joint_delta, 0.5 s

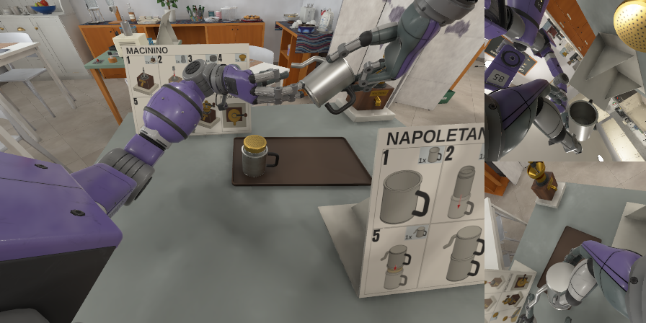R joints 132 5 -70 58 -88 84 -66, 612 132 288, -15 83 -54, 56 -38 -74, 60, tips 15 9 124, 24 85 125, 6 84 125, -10 42 56. L joints 69 43 -5 84 -40 82 23, 558 212 264, 66 -73 17, 74 66 -6, 87, tips 15 5 125, 24 -97 126, 7 -97 125, -10 -40 64. Torso joints 332. Base. Head 37 43. Camera 178 49 416, 58 44 -69, 60 -80 0

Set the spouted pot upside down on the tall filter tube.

R513445383706305407517485t503539491i498480498m500482496r500500500 L598575526301551679507499t500499500i500501500m500500500r500500501 T498 B500500500
